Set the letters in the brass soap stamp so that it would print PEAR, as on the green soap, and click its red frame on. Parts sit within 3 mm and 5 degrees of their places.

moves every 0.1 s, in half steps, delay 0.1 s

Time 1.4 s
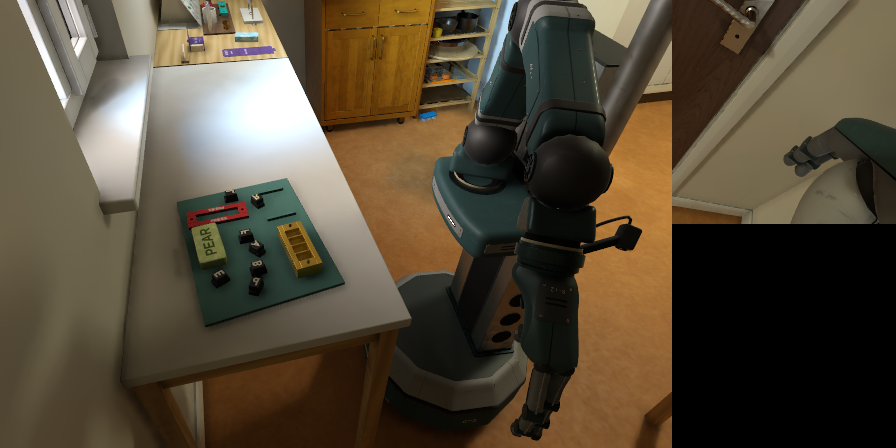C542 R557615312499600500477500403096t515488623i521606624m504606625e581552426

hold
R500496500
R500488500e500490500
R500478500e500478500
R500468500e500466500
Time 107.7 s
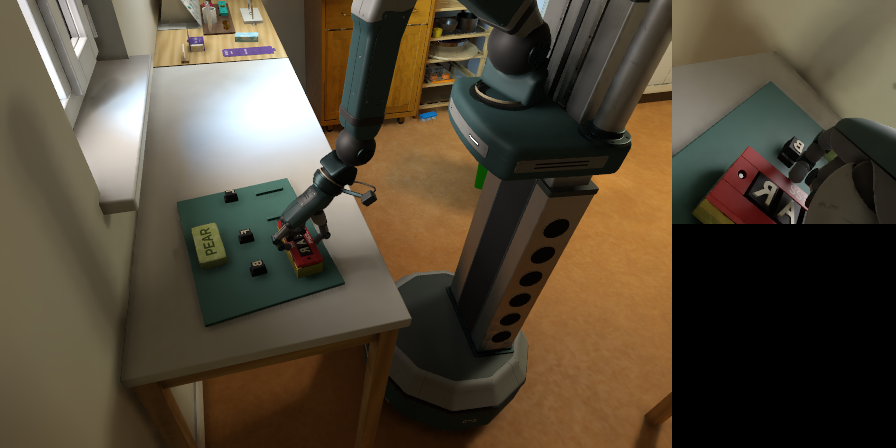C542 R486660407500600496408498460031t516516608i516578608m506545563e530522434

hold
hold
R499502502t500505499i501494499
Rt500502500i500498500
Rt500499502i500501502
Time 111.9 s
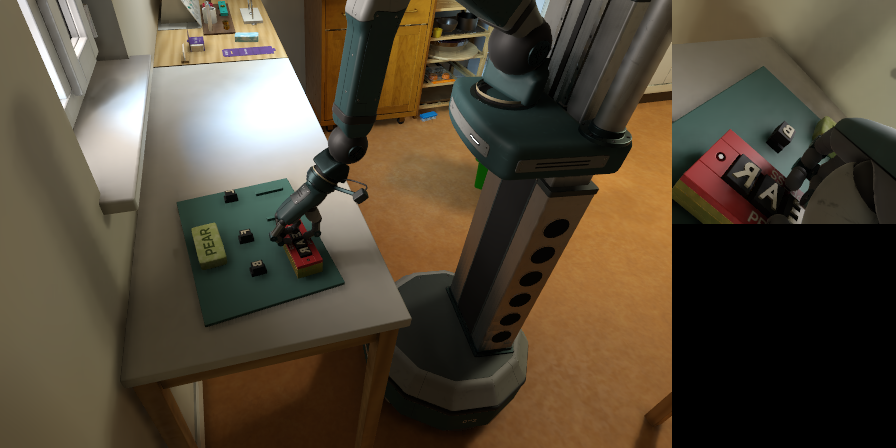C542 R484661412500600498408499462013t517527603i518566604m506543571e528524436

Rt501503502i500499502m500500497
R502520501t500501502i499501503
R502508501t501496510i498505510m501500500
R502490501500500500500t500485517i497517518m500500504
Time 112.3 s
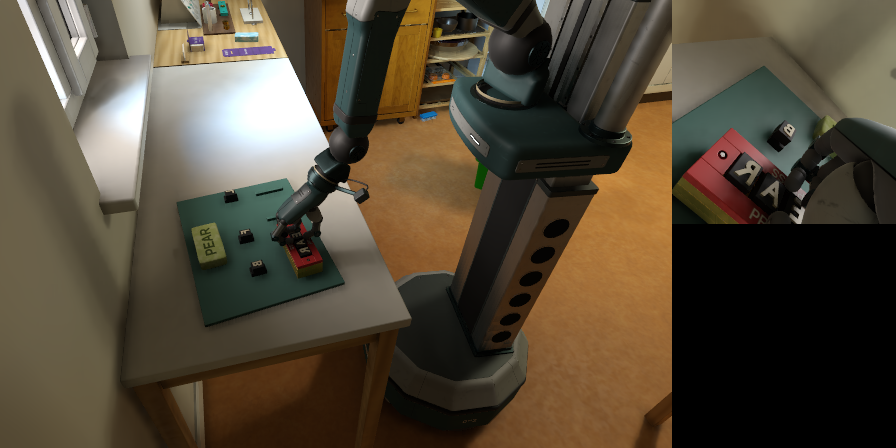C542 R484661412500600498408499462010t517529604i518566605m506543568e528524436

R504464502496500507500t496474519i497525519m500500506
R504442502495498515500t496471514i498530514
R504424502489498526500t498477505i500519504
R505412503485498535500t501491501i501506500
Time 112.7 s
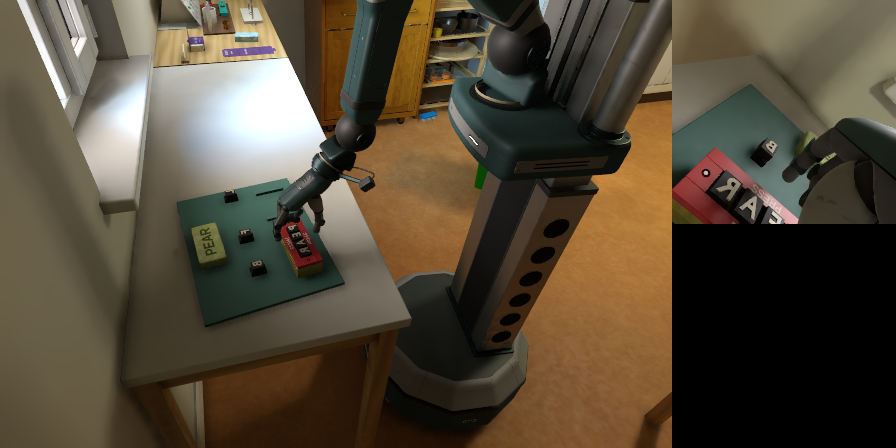C542 R484651412492600495408490461050t514503624i515592625m506543574e533518438

R507416504487498536500t501499500
R505426503489498532500i500499500
R504442500489498526500
R503458499493500519500
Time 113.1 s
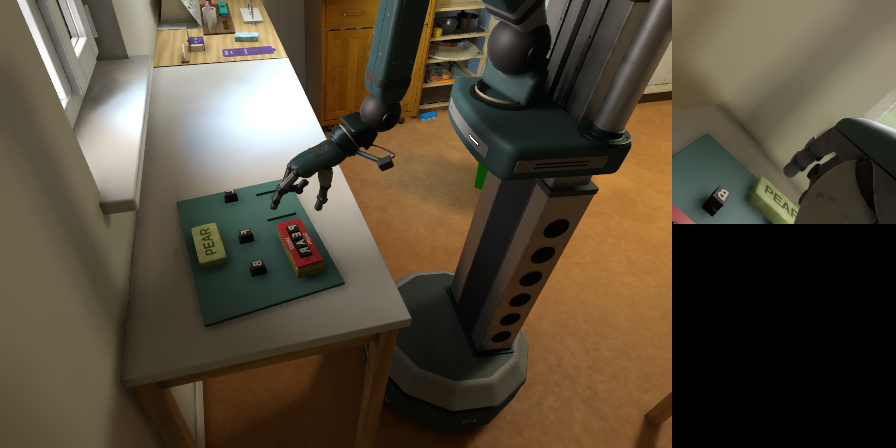C542 R484633412467593485415464462055t515499624i515595625m506543574e541509441

R500480500496500509500
R500494500498500504500
hold
hold
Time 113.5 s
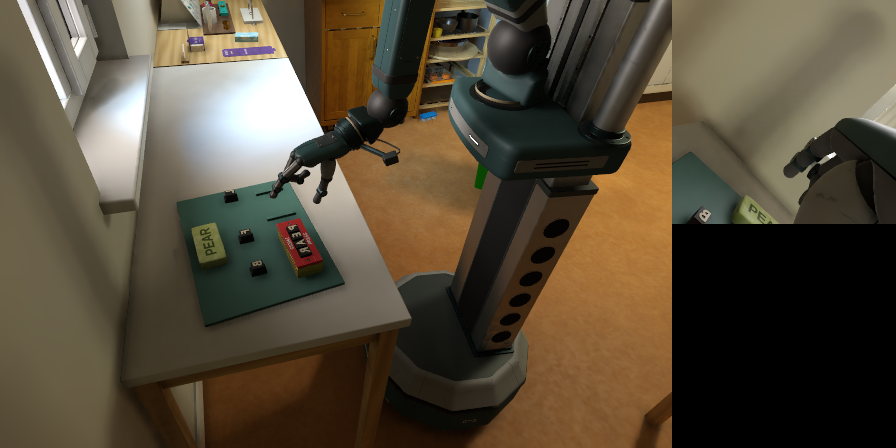C542 R484629412461591483417458463054t515499624i515594625m506543574e543507442

hold
hold
hold
hold
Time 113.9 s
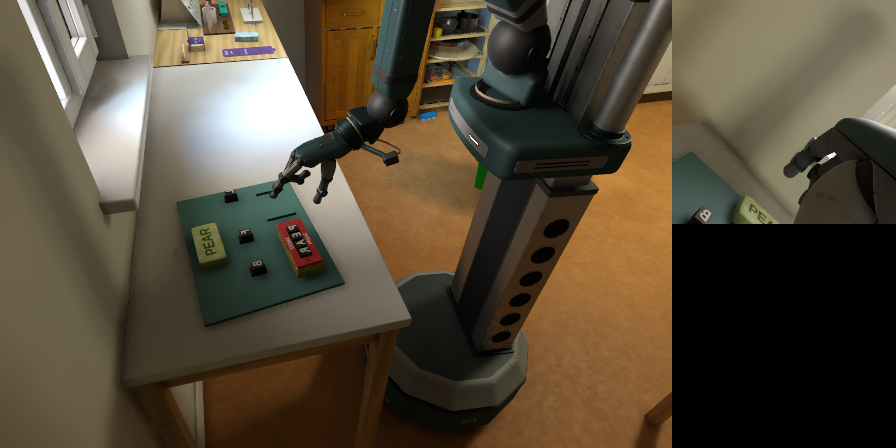C542 R485629412461591483417458463054t515499624i515594625m506543574e543507442

hold
hold
hold
hold
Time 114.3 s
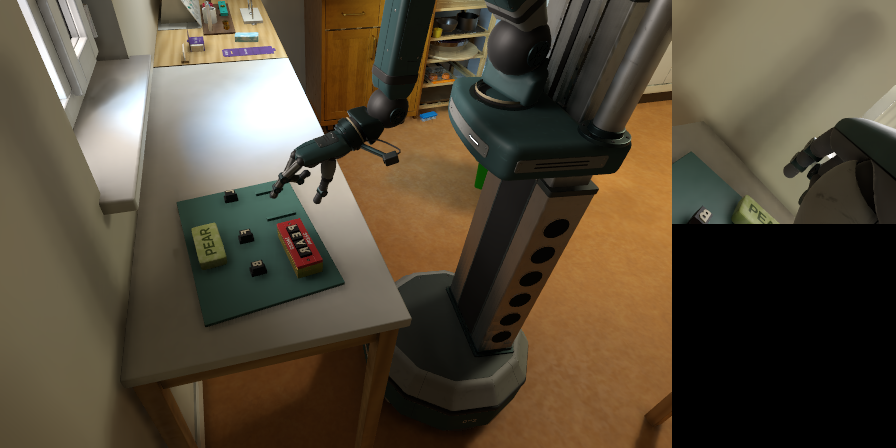C542 R485629412461591483417458463054t515499624i515594625m506543574e543507442

done
